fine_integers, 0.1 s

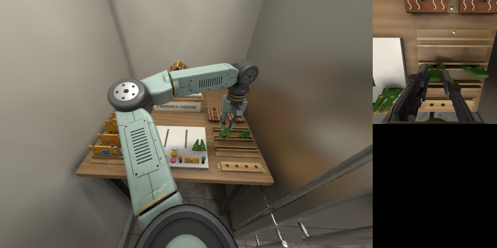R 658 -189 102, 0 0 -100, -4 -100 0, 26. Base. Head 0 43. Camera 239 0 503, 73 0 -68, 0 -100 0
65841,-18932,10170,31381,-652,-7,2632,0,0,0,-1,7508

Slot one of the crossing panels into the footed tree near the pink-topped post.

65368,-16551,12563,31386,741,-10,2042,7,-2,0,-11,7505
